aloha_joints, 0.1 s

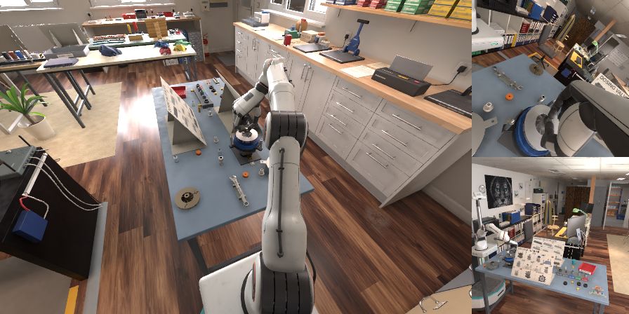R joints 27 50 44 -15 131 -165, 664 -190 154, 0 0 -100, -5 100 0, 0, tips 24 48 154, 26 78 157, 9 62 105, -14 57 94, -30 56 84. Torso joints 460. Base. Head -22 45. Camera 18 125 689, 66 -27 -71, -37 -93 0
[0.471, 0.871, 0.773, -0.264, 2.283, -2.876, 0.00, 0.024, 0.048, 0.154, 0.026, 0.078, 0.157, 0.009, 0.062, 0.105, -0.014, 0.057, 0.094, -0.030, 0.056, 0.084, 0.460, 0.000, 0.000, 0.000, -0.384, 0.782]

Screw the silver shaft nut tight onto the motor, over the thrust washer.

[0.472, 0.873, 0.771, -0.265, 2.285, -2.878, 0.00, 0.025, 0.055, 0.152, 0.027, 0.075, 0.155, 0.009, 0.062, 0.100, -0.014, 0.057, 0.090, -0.029, 0.056, 0.080, 0.460, 0.000, 0.000, -0.001, -0.384, 0.782]
